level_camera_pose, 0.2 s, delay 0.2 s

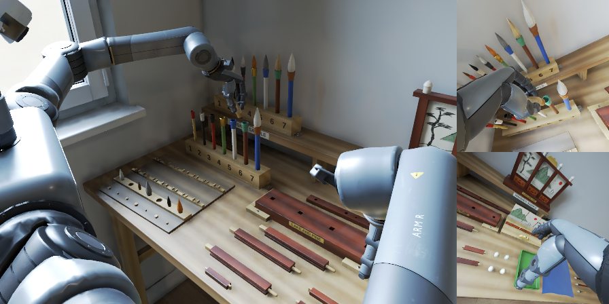R 239 449 438, 0 100 0, 87 0 50, 96, tips 17 -13 122, 29 106 123, 6 107 125, -18 107 121. L 5 450 1076, 11 99 -10, -58 -2 -81, 11, tips 17 -32 123, 25 -61 125, 6 -59 124, -14 -43 56. Base. Camera 711, -2 49 87, 100 5 0
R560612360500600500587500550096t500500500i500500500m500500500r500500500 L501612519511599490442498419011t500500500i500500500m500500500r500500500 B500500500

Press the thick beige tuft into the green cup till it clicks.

L505615521512599491442499419000t502487496i499509497m500506498r500501501
